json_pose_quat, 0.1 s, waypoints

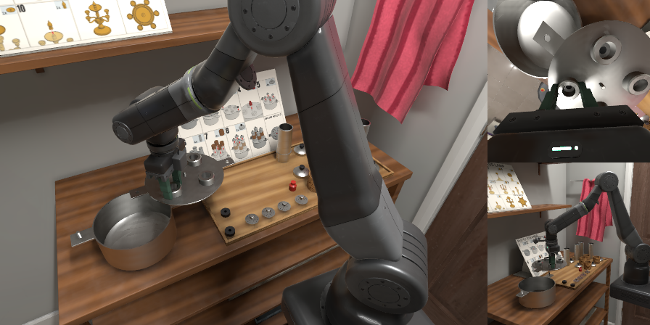R 454 302 177, 0 0 -100, 80 -61 -1, 41. Base. Camera -124 322 703, 73 -27 -63, -35 -94 -1
{"arm": {"position": [0.454, 0.302, 0.177], "rotation": [0.002, -0.896, -0.444, 0.001], "gripper": 0.041}, "base": [0.000, 0.000, 0.000]}

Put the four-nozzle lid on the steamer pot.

{"arm": {"position": [0.434, 0.375, 0.183], "rotation": [0.000, -0.899, -0.437, 0.000], "gripper": 0.028}}
